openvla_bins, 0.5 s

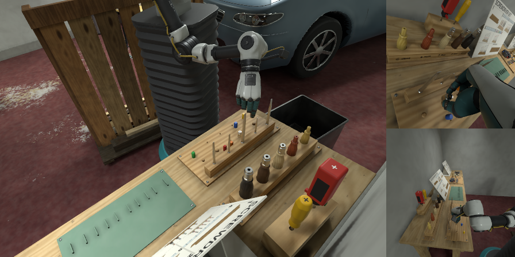R 208 -58 780, 13 73 67, -20 68 -70, 4, tips 14 33 125, 16 59 126, 7 44 67, -10 41 59, -21 40 54. Base. Camera 598, -9 -73 -68

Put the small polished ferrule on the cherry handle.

160 139 51 126 108 111 2 128 128 128 128 128 128 128 128 127 128 128 128 128 128 128 128 128 128
